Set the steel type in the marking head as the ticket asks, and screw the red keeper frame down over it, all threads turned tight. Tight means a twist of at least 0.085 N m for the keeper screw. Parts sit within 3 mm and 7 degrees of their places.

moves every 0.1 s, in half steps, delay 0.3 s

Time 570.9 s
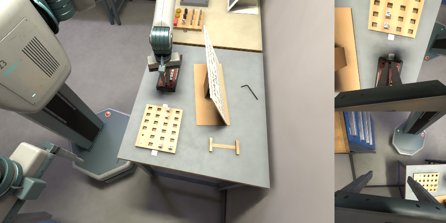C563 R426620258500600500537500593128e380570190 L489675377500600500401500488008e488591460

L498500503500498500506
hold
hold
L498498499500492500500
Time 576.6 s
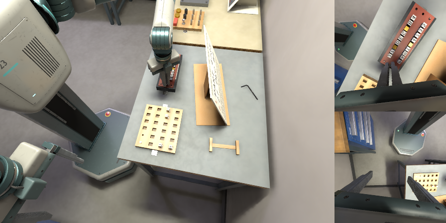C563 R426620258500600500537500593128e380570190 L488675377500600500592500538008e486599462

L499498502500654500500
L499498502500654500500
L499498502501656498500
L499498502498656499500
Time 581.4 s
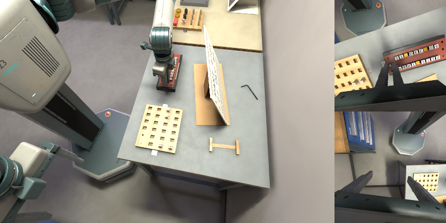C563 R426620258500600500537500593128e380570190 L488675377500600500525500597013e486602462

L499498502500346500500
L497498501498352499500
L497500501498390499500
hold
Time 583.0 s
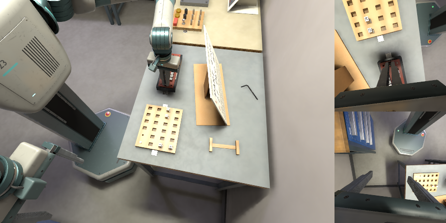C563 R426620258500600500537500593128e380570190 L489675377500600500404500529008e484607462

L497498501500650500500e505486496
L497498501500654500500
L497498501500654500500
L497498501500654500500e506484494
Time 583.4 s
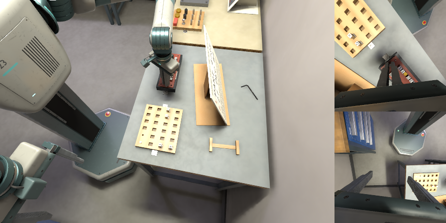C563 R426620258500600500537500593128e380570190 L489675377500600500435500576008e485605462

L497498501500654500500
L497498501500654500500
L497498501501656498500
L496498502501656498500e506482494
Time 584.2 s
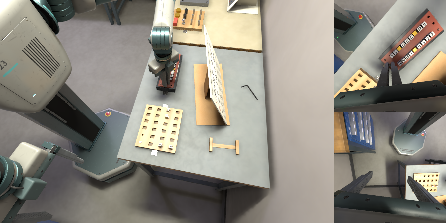C563 R426620258500600500537500593128e380570190 L489675377500600499581500558008e486600462

L499498502501654498500
L499498502501654498500e506484494
L499498502501654498500
L499498502500654500500
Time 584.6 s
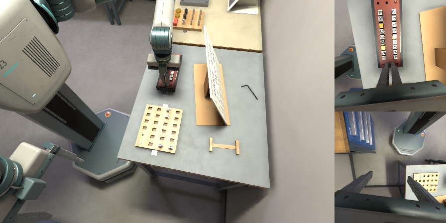C563 R426620258500600500537500593128e380570190 L488675377500600499598500479008e486598462

L499498502500654500500
L499498502500654500500e505484496
L499498502501654498500
L499498502501656498500
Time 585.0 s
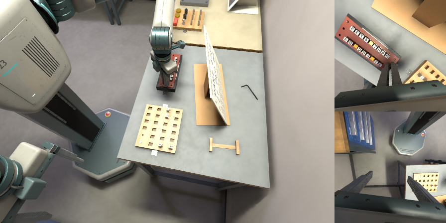C563 R426620258500600500537500593128e380570190 L488675377500600500551500414008e487596461

L499498502501656498500
L499498502500656500500
L500498500500654500500e505482496
L500498500500646500500
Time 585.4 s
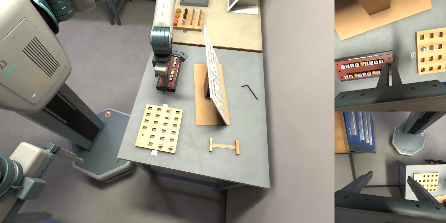C563 R426620258500600500537500593128e380570190 L488675377500600500470500405008e487594461

L500498500500608500500
hold
hold
hold
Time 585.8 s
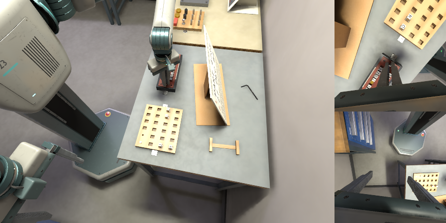C563 R426620258500600500537500593128e380570190 L488675377500600500410500457008e488592460

L498498499498504499500
hold
hold
L498498499500500500510
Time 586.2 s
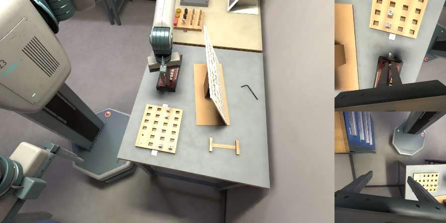C563 R426620258500600500537500593128e380570190 L488675377500600500401500483008e488591460

L498498499500500500506
L497498501500492500500
L499500502500454500500
L498500503500408500500
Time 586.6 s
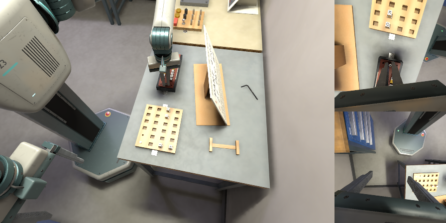C563 R426620258500600500537500593128e380570190 L488675377500600500401500484018e488591460

L499500502500372500500
L497498501500354500500
L498498499500348500500e500508500
L497498501500346500500
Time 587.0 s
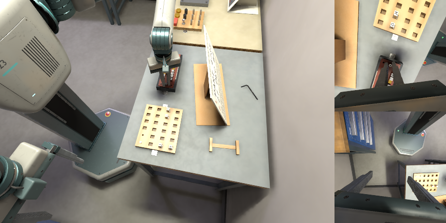C563 R426620258500600500537500593128e380570190 L489675377500600500406500466014e488592460

L497498501500346500500
L497498501500346500500
L499498502500346500500
L499500502500344500500
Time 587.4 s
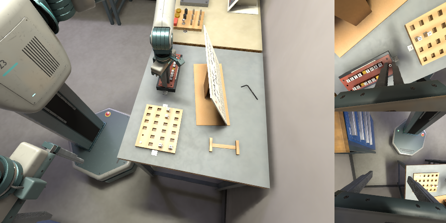C563 R426620258500600500537500593128e380570190 L489675377500600500459500409014e487593461

L499500502500344500500e498512499
L498498499500344500500
L497498501502346501500
L497498501502346501500
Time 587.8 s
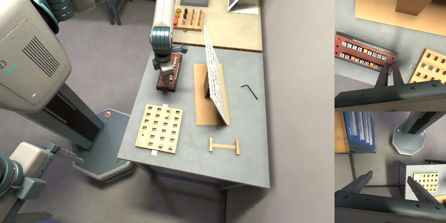C563 R426620258500600500537500593128e380570190 L488675377500600500540500408014e487596462

L499498502500346500500e499510497
L498498499500344500500
L497498501500344500500
L497498501500344500500
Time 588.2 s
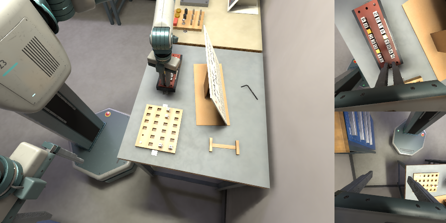C563 R426620258500600500537500593128e380570190 L488675377500600500595500468014e486598462

L499498502500346500500
L499500502500346500500e499514494
L500500500500346500500
L498498499500344500500
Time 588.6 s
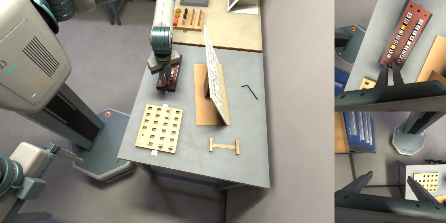C563 R426620258500600500537500593128e380570190 L488675377500600500587500549014e486600462

L498498499500344500500
L497498501500344500500e498512499
L497498501500346500500
L499500502500346500500
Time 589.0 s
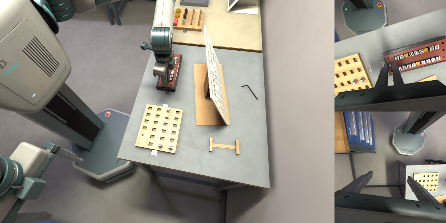C563 R426620258500600500537500593128e380570190 L489675377500600500523500597014e486602462

L499500502500346500500
L499498502500352500500e497512501
L497498501500390500500
hold
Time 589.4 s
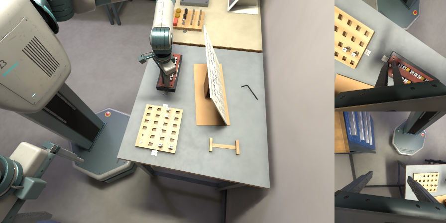C563 R426620258500600500537500593128e380570190 L488675377500600500443500582014e485604462

hold
L497498501500492500486
hold
hold
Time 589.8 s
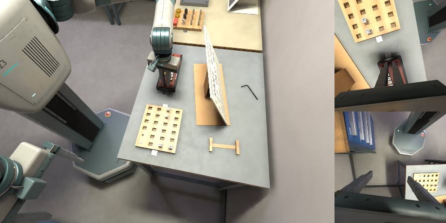C563 R426620258500600500537500593128e380570190 L488675377500600500405500531014e485606462

hold
L497500501500508500500
L497500501500546500500
L497500501500590500500
L497500501500626500500
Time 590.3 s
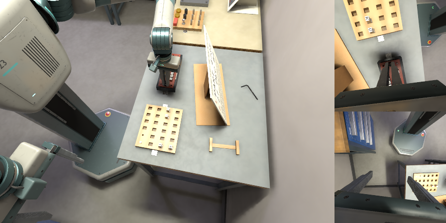C563 R426620258500600500537500593128e380570190 L488675377500600500404500527008e485606462

L497500501500644500500e506484499
L497500501500650500500
L497500501500654500500
L497500501500654500500
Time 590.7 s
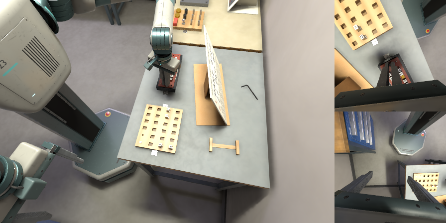C563 R426620258500600500537500593128e380570190 L489675377500600500420500560008e485605462

L497500501500654500500
L497500501500654500500e505484496
L497500501500654500500
L497500501500654500500
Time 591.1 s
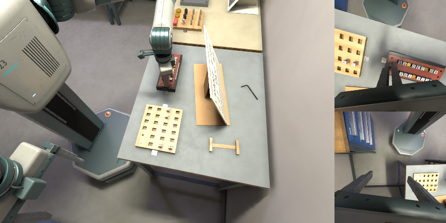C563 R426620258500600500537500593128e380570190 L489675377500600500489500599008e485603462

L497500501500654500500
L497500501500656500500
L499500502500656500500e505484496
L499500502500654500500
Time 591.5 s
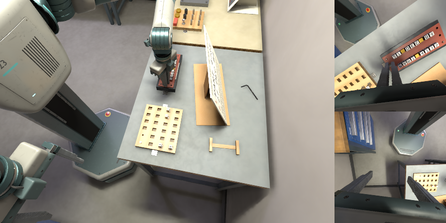C563 R426620258500600500537500593128e380570190 L489675377500600500566500575008e486601462

L499500502500654500500
L499500502501654498500
L499500502501654498500
L499500502501654498500e506486494
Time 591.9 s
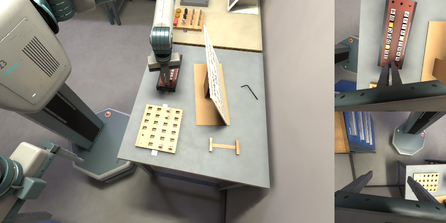C563 R426620258500600500537500593128e380570190 L488675377500600500600500502008e486598462

L499500502500654500500
L499500502500656500500
L499500502500656500500
L499500502500654500500e505484496
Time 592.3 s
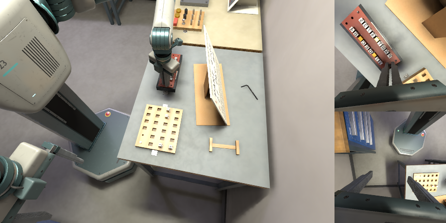C563 R426620258500600500537500593128e380570190 L488675377500600500569500427008e487597461

L499500502500654500500
L499500502498654499500
L499500502498654499500
L499500502498654499500
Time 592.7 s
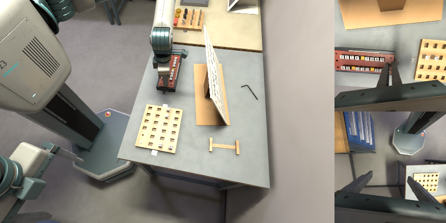C563 R426620258500600500537500593128e380570190 L488675377500600500492500400008e487595461

L499500502500648500500e505484492
L499500502500608500500
L497500501500564500500
hold
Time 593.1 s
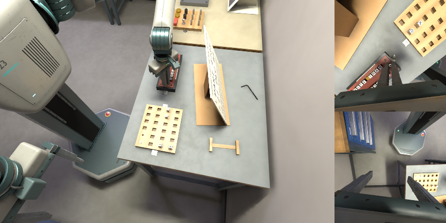C563 R426620258500600500537500593128e380570190 L488676377500600500421500438008e487593461

hold
hold
hold
L497500501500500500510
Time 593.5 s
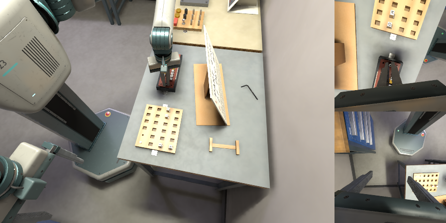C563 R426620258500600500537500593128e380570190 L488676377500600500402500481008e488591461

L497500501500500500505
hold
L500498500
L500496500500492500500
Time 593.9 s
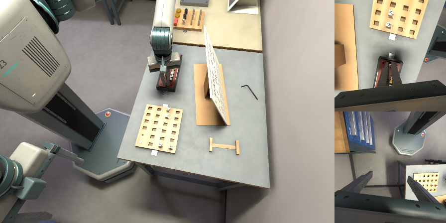C563 R426620258500600500537500593128e380570190 L488676377500600500402500482010e488591461

L500496500500454500500
L498498499500410500500
L497498501500374500500
L497500501500358500500
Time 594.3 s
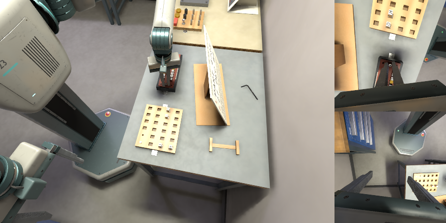C563 R426620258500600500537500593128e380570190 L488676377500600500402500482013e488591461

L499500502500352500500
L499498502500350500500e499508497
L497498501500348500500
L497498501500348500500
